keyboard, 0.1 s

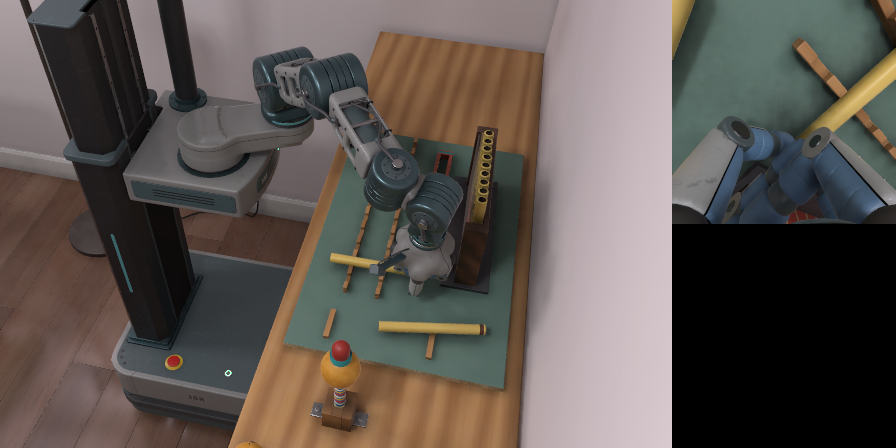R 155 1003 798, 1 97 22, 23 -22 95, 18, tips 0 0 150, -23 0 94, 0 37 158, 17 0 122. Base. Camera 1877, 0 73 68, 100 -1 0

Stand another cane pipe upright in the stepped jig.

> r6 x1
